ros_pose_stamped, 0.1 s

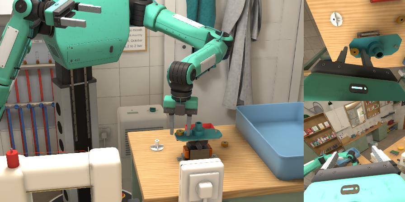R 500 -167 504, 73 68 -7, 67 -72 -17, 110. L 628 84 110, 0 -1 -100, 62 78 0, 44. Base. Camera 1683 -671 733, -79 48 -37, 52 85 0
right_pose: {position: {x: 0.4998, y: -0.1674, z: 0.5041}, orientation: {x: -0.701, y: -0.210, z: -0.609, w: 0.306}}
right_gripper: {position: 0.1100}
left_pose: {position: {x: 0.6276, y: 0.0845, z: 0.1100}, orientation: {x: 0.330, y: 0.944, z: -0.003, w: 0.002}}
left_gripper: {position: 0.0437}
base: {forward: 0.0000, left: 0.0000, turn_left: 0.000}

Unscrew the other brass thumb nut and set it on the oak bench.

right_pose: {position: {x: 0.4998, y: -0.1672, z: 0.5042}, orientation: {x: -0.701, y: -0.210, z: -0.609, w: 0.306}}
left_pose: {position: {x: 0.6284, y: 0.0853, z: 0.1091}, orientation: {x: 0.322, y: 0.947, z: -0.003, w: 0.002}}
left_gripper: {position: 0.0357}
base: {forward: 0.0001, left: 0.0000, turn_left: 0.000}
